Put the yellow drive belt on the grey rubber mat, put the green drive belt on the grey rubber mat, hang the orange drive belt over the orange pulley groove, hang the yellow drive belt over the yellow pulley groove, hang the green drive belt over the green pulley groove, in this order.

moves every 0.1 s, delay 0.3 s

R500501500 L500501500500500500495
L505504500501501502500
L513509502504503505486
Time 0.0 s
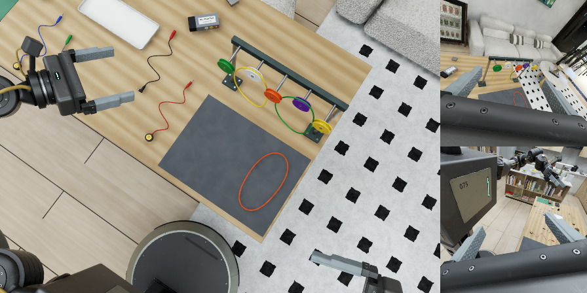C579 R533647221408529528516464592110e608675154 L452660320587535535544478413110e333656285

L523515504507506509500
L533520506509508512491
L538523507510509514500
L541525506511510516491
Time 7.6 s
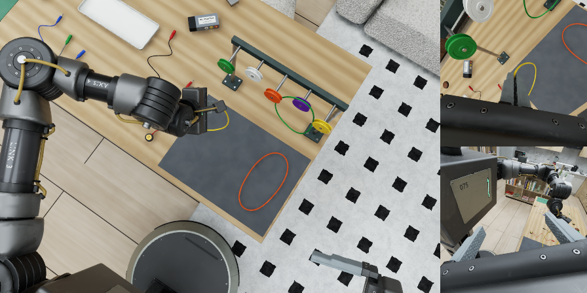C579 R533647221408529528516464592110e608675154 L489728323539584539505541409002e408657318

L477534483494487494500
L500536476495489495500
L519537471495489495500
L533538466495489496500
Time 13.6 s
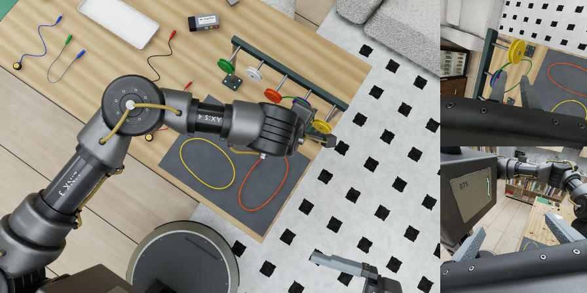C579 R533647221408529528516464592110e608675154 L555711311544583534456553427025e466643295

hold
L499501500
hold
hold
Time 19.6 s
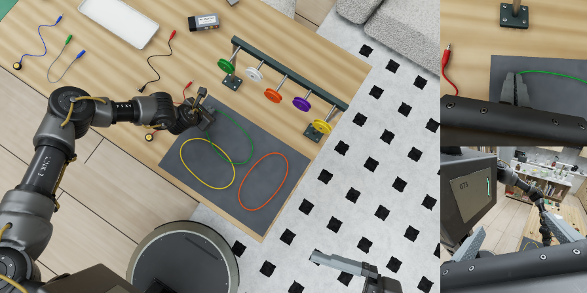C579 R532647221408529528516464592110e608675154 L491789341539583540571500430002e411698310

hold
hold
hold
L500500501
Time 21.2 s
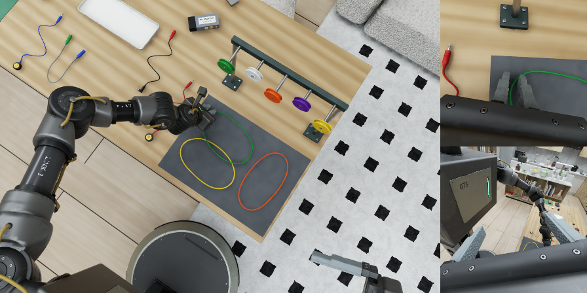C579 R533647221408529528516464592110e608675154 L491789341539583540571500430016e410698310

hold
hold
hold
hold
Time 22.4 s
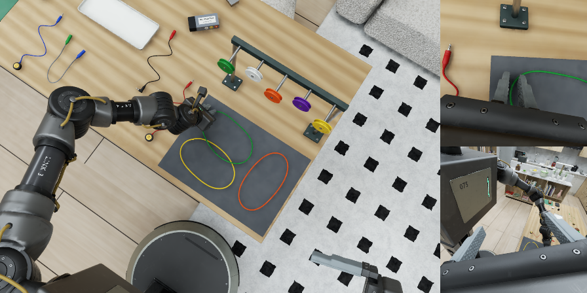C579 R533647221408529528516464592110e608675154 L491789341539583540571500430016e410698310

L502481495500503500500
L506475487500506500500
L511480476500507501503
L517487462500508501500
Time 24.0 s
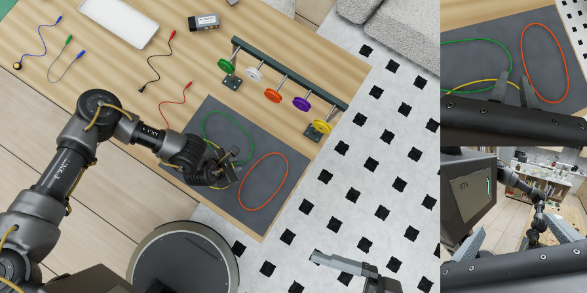C579 R533647221408529528516464592110e608675154 L515776286548585521538501408022e431697307

L524507446499510501500e540504479
L521519456500509501500
L517527468500508501500
L510529481499507501500
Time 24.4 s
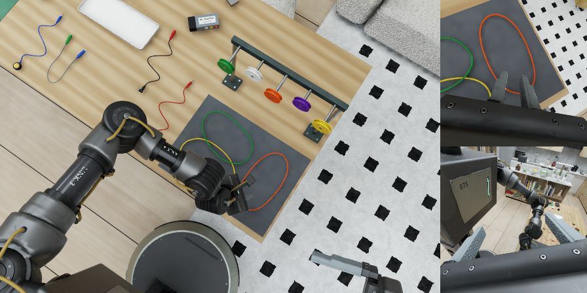C579 R533647221408529528516464592110e608675154 L524776264550586513525500403025e445700299

L505524492499505500500
L501515498
L500507500
hold
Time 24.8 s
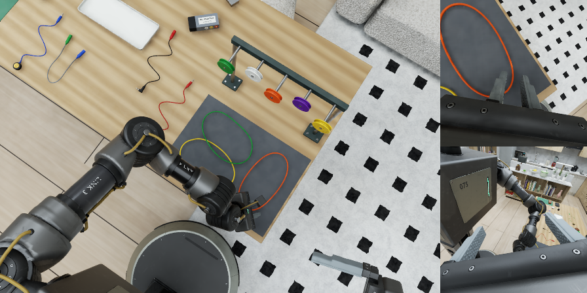C579 R533647221408529528516464592110e608675154 L528785255550586508516500401025e451705293

hold
hold
hold
L500507501500500500497
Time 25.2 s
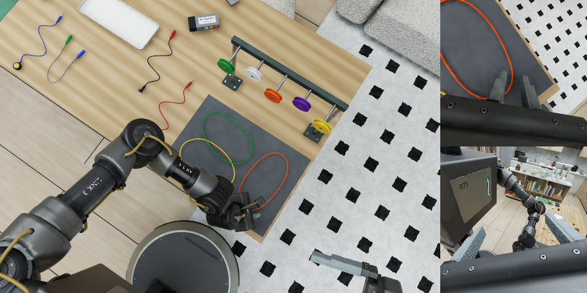C579 R533647221408529528516464592110e608675154 L528786255550586508516500401025e450706293

L500512500
L500514500500500500494
L500511499
L500508500
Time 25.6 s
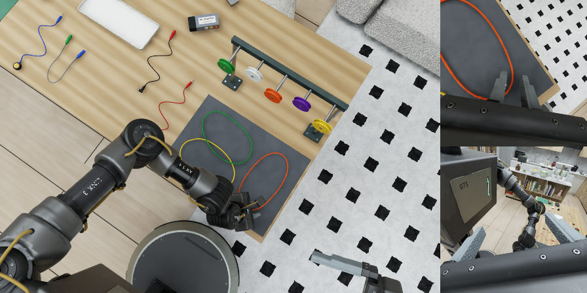C579 R533647221408529528516464592110e608675154 L528788255550586508516500401022e450707293

hold
hold
L500502500
L500502500500500500482
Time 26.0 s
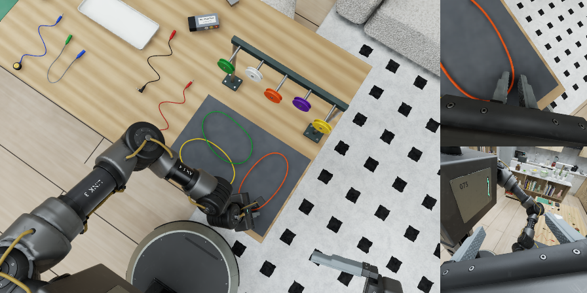C579 R533647221408529528516464592110e608675154 L529791255550586508516500401018e450708292

hold
hold
hold
hold
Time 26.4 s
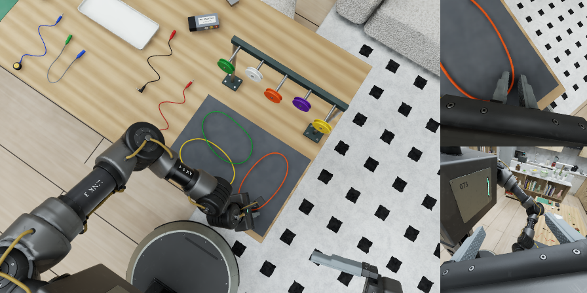C579 R533647221408529528516464592110e608675154 L528791255550586508516500401013e450708292

hold
hold
hold
L502493507501503500500
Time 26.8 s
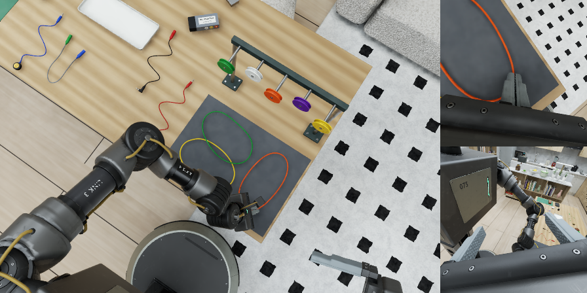C579 R533647221408529528516464592110e608675154 L528791255550586508516500401001e450708292

L503482514502506500500
L506467525504509499500
L506459530505511499500
L507452535506512499500
L507451536506513500500
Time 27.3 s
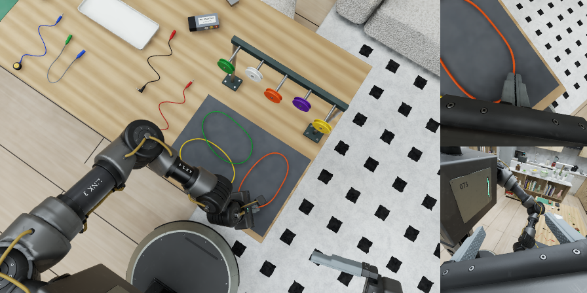C579 R533647221408529528516464592110e608675154 L529787258550586507511502401001e449703295

L507450536506513500500
L506451535506513500500
L504451534506513499500
L503450535506513499500e488449516
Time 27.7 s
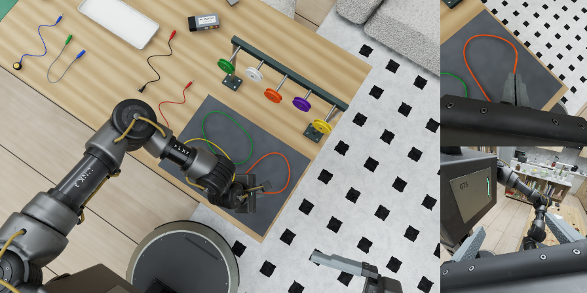C579 R532647221408529528516464592110e608675154 L532769271552585506495509401001e447687304

L500450535506513499500
L499449535506513500500
L496449534506513500500
L496449533506513499500
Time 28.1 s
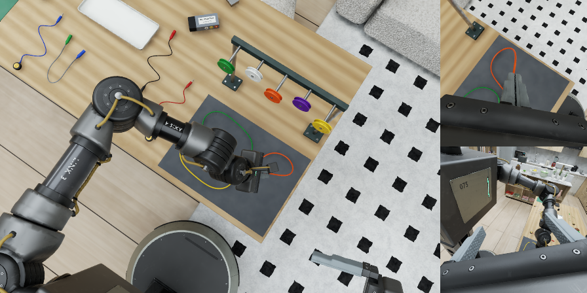C579 R533647221408529528516464592110e608675154 L533750284554584503479517404001e443670310

L493449533506513499500
L492450533506513499500
L492450533506513499500
L493452533506512500500
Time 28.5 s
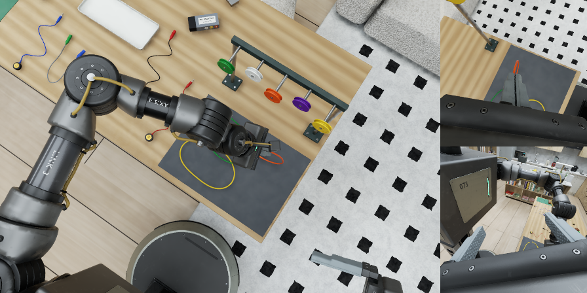C579 R533647221408529528516464592110e608675154 L532730297555583501463525410001e436656313

L499460536505510500500
L506470537504508500500
L513484537
L516494533
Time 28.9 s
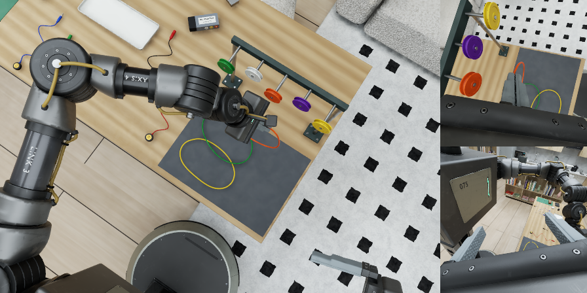C579 R532647221408529528516464592110e608675154 L529712309556583498450532420001e430644314

L517503525
L516509517
L513513507
L511515499
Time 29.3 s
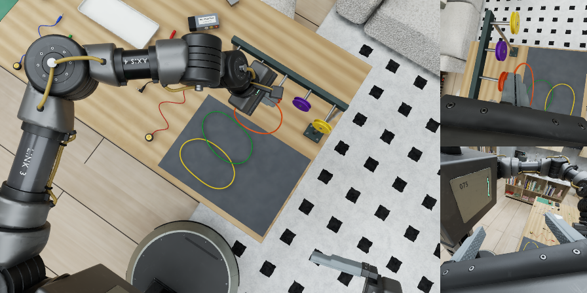C579 R533647221408529528516464592110e608675154 L534705322556583497445534423001e436642312

L508514495
L507511494
L504506497
L502504498
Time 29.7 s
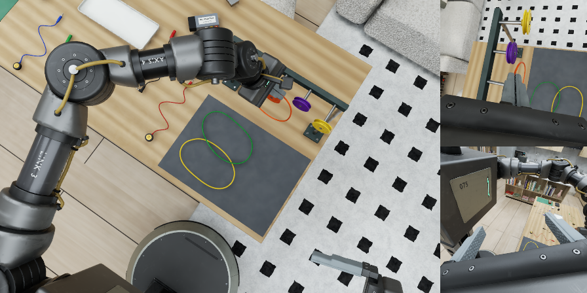C579 R533647221408529528516464592110e608675154 L539710324556583497445534423001e441645310

hold
hold
hold
hold
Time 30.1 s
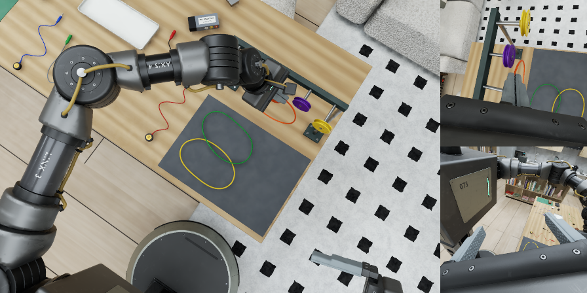C579 R533647221408529528516464592110e608675154 L540712323556583497446534423001e442646310

hold
L500501500500500500515
hold
hold
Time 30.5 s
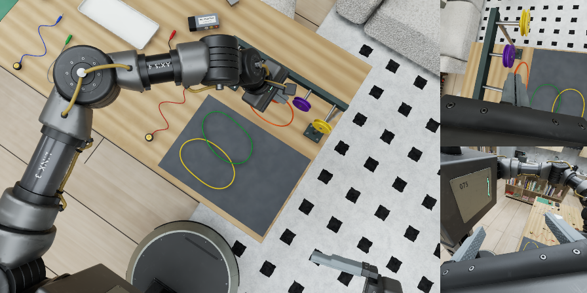C579 R533647221408529528516464592110e608675154 L540712323556583497446534423001e442646310

hold
hold
hold
hold
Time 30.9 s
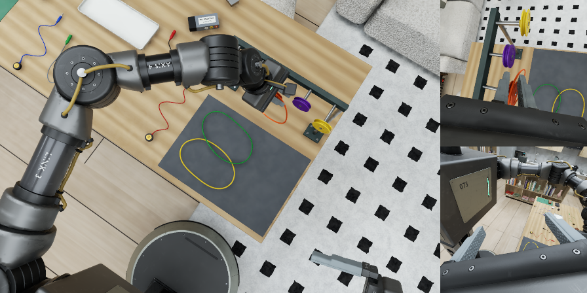C579 R533647221408529528516464592110e608675154 L540712323556583497446534423015e442646310

hold
hold
hold
hold
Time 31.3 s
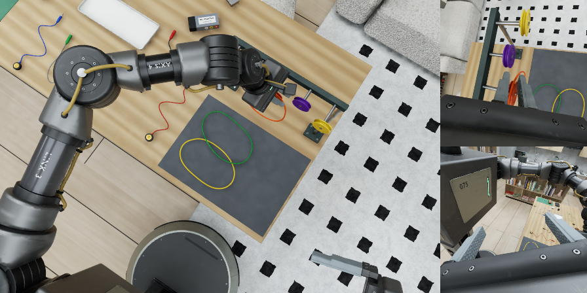C579 R533647221408529528516464592110e608675154 L540712323556583497446534423015e442646310

hold
L497491495499498500500
L493483489498495500503
L487483480497493500500
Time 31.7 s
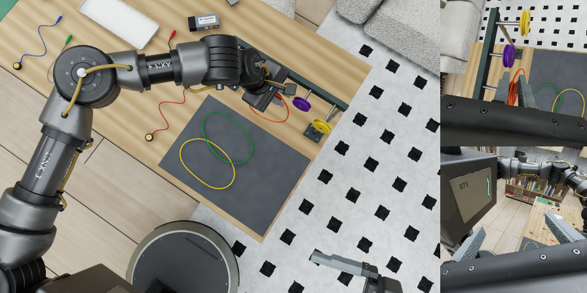C579 R533647221408529528516464592110e608675154 L540712323556583497446534423015e442646310

L481493473496492500500
L475510465495490501500
L472525461495488501500e477506508
L472539460494487501500
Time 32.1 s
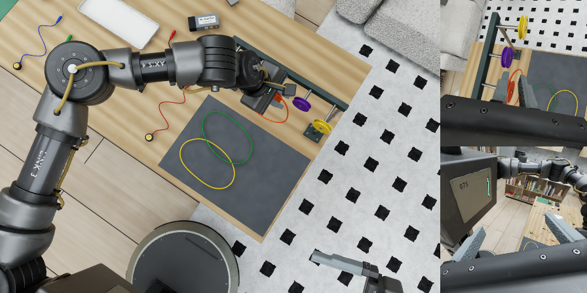C579 R533647221408529528516464592110e608675154 L537707319556583499451532419018e436643312

L475546465494487501500
L477552468494486501503
L477553471494486501500
L477554471494486501500
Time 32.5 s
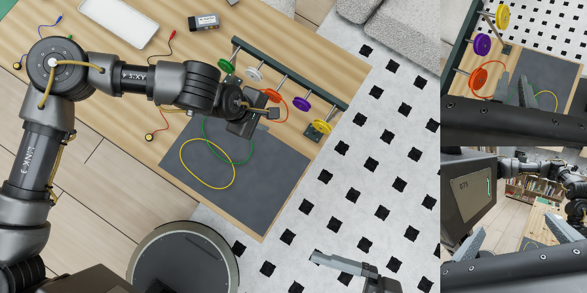C579 R532647221408529528516464592110e608675154 L527716305555583502464526411018e429649315

L478555471494487501503
L478555471494487501500
L478555471494487501500
L477554471494486501500e500535495
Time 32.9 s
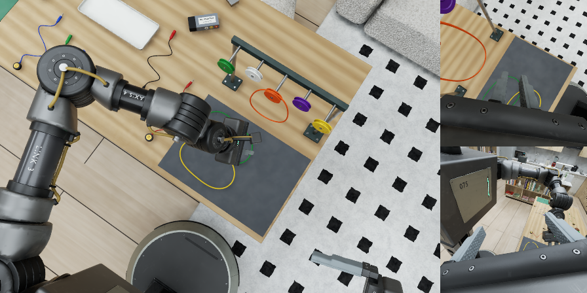C579 R533647221408529528516464592110e608675154 L519735294553584505480518404024e428663316

L478555471494486501500e501536493
L479556473494486501500
L482557476494487501503
L486557482494487501500
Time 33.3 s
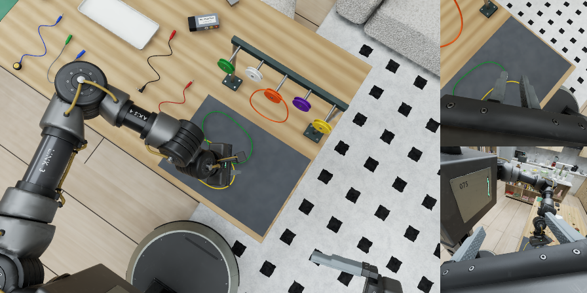C579 R533647221408529528516464592110e608675154 L510756283551586508498511401024e427679314

L491554488495488500500
L496544494497491500500
L499532497498494500500
L501517500499497500500
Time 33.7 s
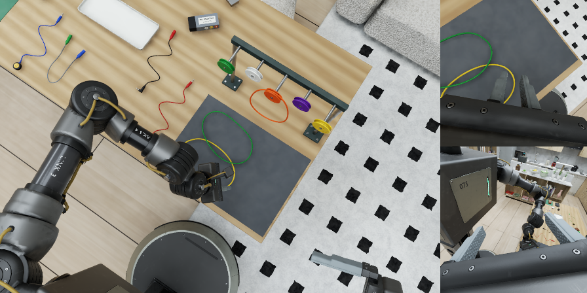C579 R533647221408529528516464592110e608675154 L504776275548587510515503401027e425696308

hold
L500502500
hold
hold
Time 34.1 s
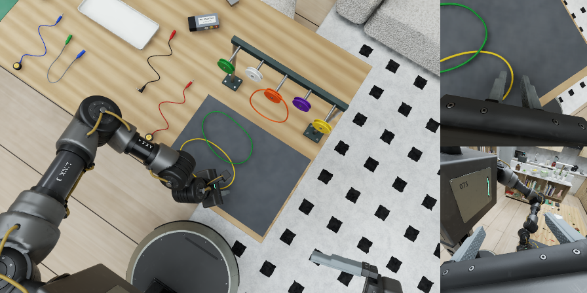C579 R533647221408529528516464592110e608675154 L503787274547588511522500403027e425703306

L500506499500500500495
L500511499500500500491
L500514499
L500512500
L500508499
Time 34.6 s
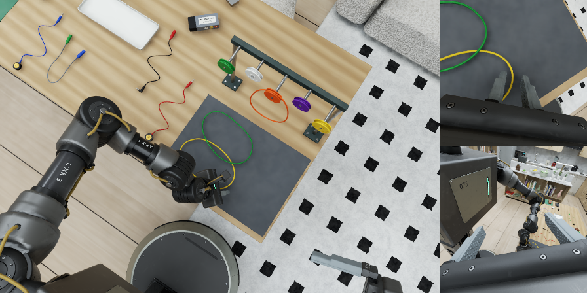C579 R533647221408529528516464592110e608675154 L503788273547588511522500402027e425704305

L500505500
L500503500
hold
hold
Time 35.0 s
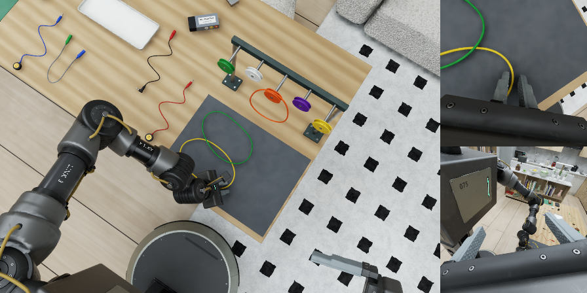C579 R532647221408529528516464592110e608675154 L503791273547587511522500403018e424705304

L500503500500500500482
hold
hold
hold
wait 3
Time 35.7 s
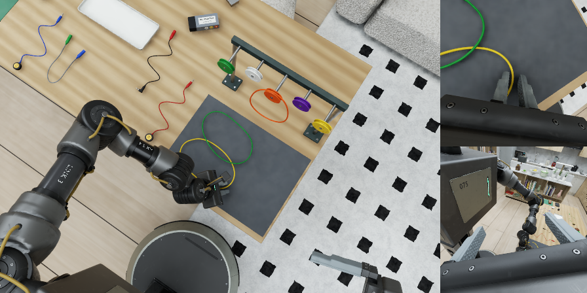C579 R532647221408529528516464592110e608675154 L503791273547587511522500403017e424705304

hold
hold
hold
L498492505501502500500
